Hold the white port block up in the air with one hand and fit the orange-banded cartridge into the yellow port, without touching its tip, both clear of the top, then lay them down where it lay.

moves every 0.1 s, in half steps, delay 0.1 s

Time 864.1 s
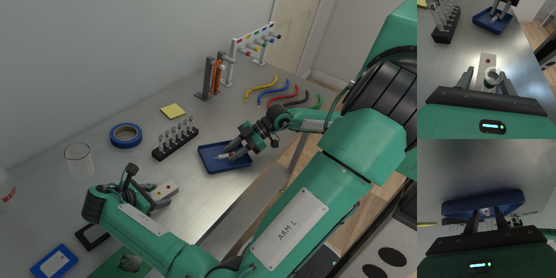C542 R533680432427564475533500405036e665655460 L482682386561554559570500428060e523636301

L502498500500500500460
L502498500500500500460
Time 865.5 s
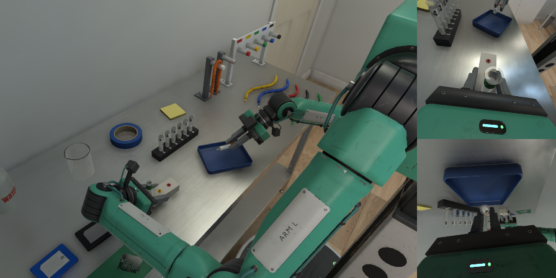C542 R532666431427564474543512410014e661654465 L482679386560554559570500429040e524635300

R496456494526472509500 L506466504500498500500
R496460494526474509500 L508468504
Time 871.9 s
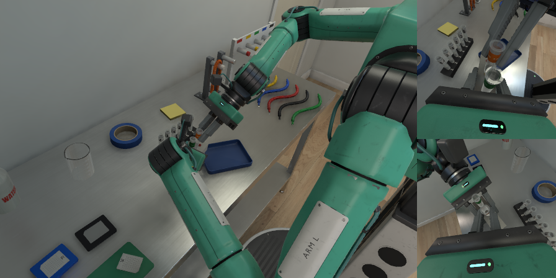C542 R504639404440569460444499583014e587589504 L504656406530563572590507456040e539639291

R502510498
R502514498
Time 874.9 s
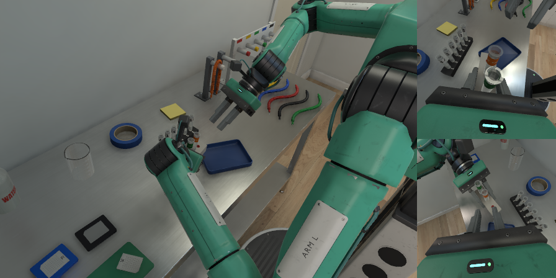C542 R518630413439569460444499583026e598583515 L502656404533562571588506453040e538638291

R547486530 L443528445505526490500e459486512
R529492520 L445536447505526490500
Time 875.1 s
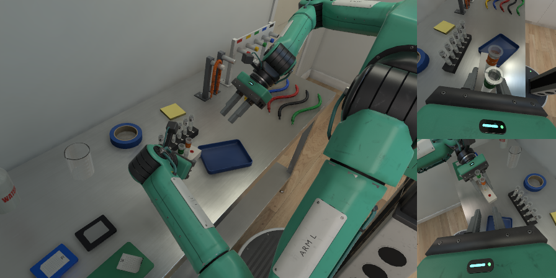C542 R525628417439569460444498583036e604581520 L496658399541560569584505446040e534635290

R516496509 L450548451504524492500
L458556458502520494500
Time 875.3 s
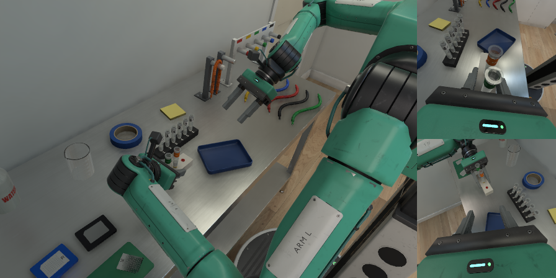C542 R528627419439569460444498583060e608580522 L490663394550557566579502438040e529634292

L470558468500514496500
L481556479500510498500
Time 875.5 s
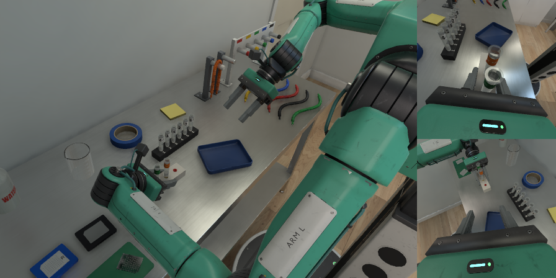C542 R529627420439569460444499583060e608580522 L485669389556554562574501432040e526634295

L493548488500506500500
L498538494
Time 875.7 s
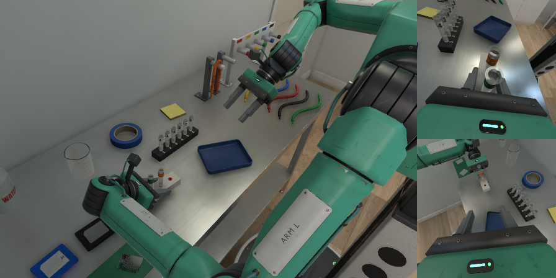C542 R529627420439569460444499583060e608580522 L482675387560553560571501429040e524634298

L500526498498500500500
L502514500
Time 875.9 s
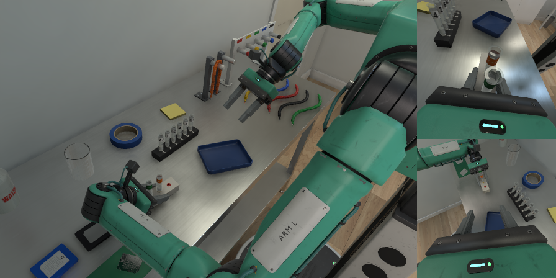C542 R529627420439569460444499583060e608580522 L482680386560553559570501428040e524634299

L502504500
hold
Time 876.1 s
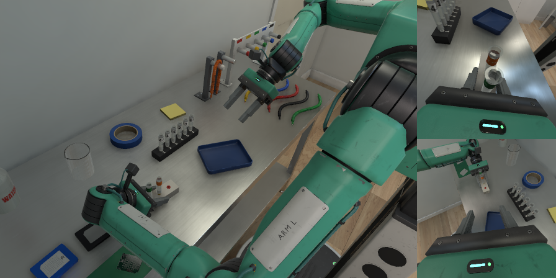C542 R529627420439569460444499583060e608580522 L482682386561553559570500428040e523635300

L502498500
hold
L502498500500500500528
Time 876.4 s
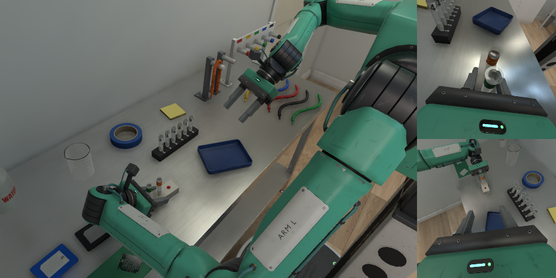C542 R529627420439569460444499583060e608580522 L482682386560553559570500429040e523635300

hold
hold
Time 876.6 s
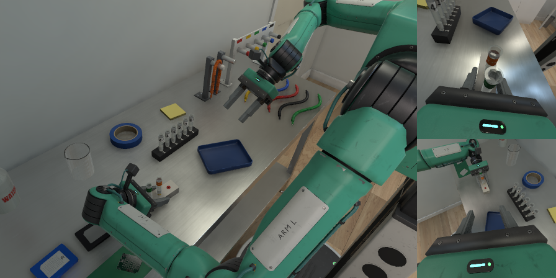C542 R529627420439569460444499583060e608580522 L482682386561553559570500429054e523635300

hold
hold
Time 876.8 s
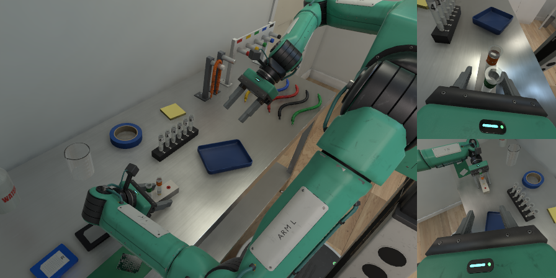C542 R529627420439569460444499583060e608580522 L482682386561553559570500429068e523635300

L496492496
L489484487
L477470475e488490495
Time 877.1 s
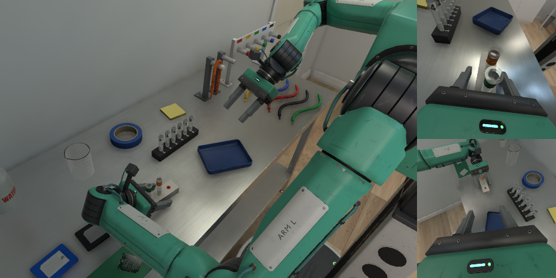C542 R529627420439569460444499583060e608580522 L481682385561553559570500429068e523635300

L470456464e482484491
L464438460e477474485
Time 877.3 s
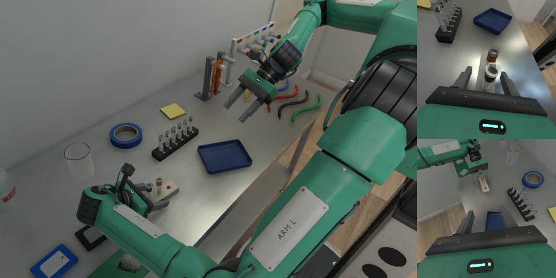C542 R529627420439569460444499583060e608580522 L479679383560553559570500429068e522633299

L460426458e471468480
L466428464e475470483
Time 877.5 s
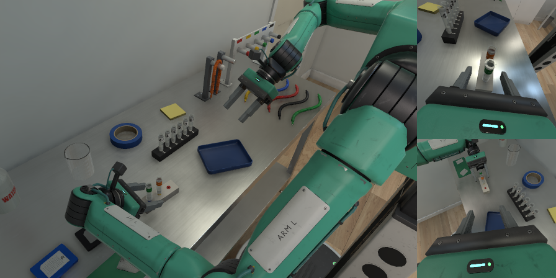C542 R529627420439569460444499583060e608580522 L474673379560553559570500429068e520631297

L475436471
L485450481
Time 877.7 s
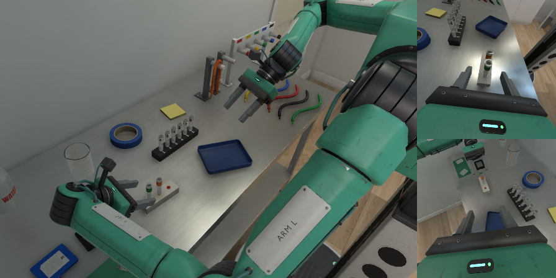C542 R529627420439569460444499583060e608580522 L470665375560553559570500429068e517627295

L493468490e484480491
L498484496e488486495
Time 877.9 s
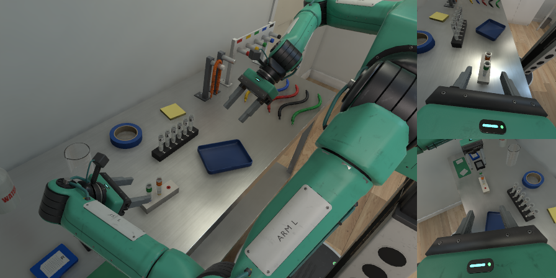C542 R529627420439569460444499583060e608580522 L468660372560554559570500429068e516625293

hold
hold
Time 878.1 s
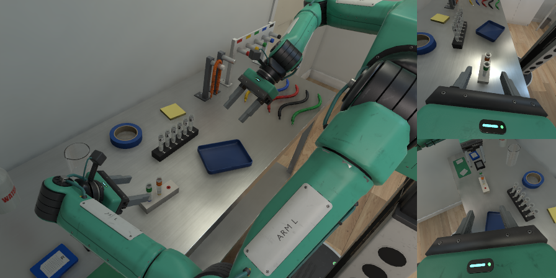C542 R529627420439569460444499583060e608580522 L467658372560553559570500429068e515623292

hold
hold
